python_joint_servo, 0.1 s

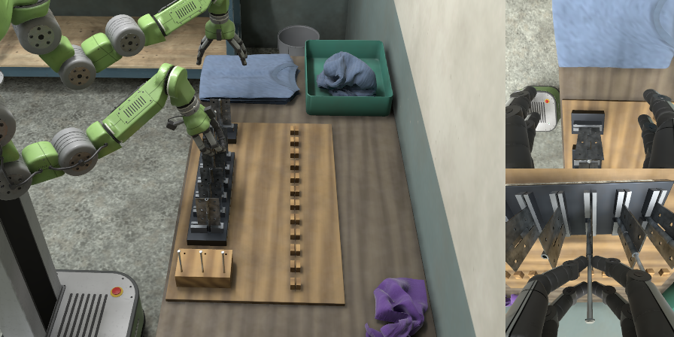R joints -35 1 72 44 25 -118 -20, 568 67 186, 43 -1 -90, 0 100 -1, 2, tips 18 -9 148, 18 9 148, -18 6 147, -18 -8 146. L joints 29 26 72 12 123 139 -83, 549 479 217, 0 7 -100, 100 0 0, 126, tips 19 74 146, 18 -74 147, -18 -74 146, -18 74 147. Torso joints 743. Base. Camera 751 -1300 1369, -4 73 -68, 100 5 -2
right.servo_j([-0.610, 0.011, 1.265, 0.771, 0.444, -2.065, -0.341])
right.gripper.move(0.002)
right.move_thumb(0.018, -0.009, 0.148)
right.move_index(0.018, 0.009, 0.148)
right.move_middle(-0.018, 0.006, 0.147)
right.move_ring(-0.018, -0.008, 0.146)
left.servo_j([0.511, 0.462, 1.250, 0.215, 2.152, 2.422, -1.456])
left.gripper.move(0.126)
left.move_thumb(0.019, 0.074, 0.146)
left.move_index(0.018, -0.074, 0.147)
left.move_middle(-0.018, -0.074, 0.146)
left.move_ring(-0.018, 0.074, 0.147)
torso.move(0.743)
base.move(0.000, 0.000, 0.000)

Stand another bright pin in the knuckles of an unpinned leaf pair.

right.gripper.move(0.004)
right.move_thumb(0.018, -0.010, 0.148)
right.move_index(0.018, 0.011, 0.147)
right.move_middle(-0.018, 0.007, 0.147)
left.move_index(0.018, -0.074, 0.146)
left.move_ring(-0.018, 0.074, 0.146)
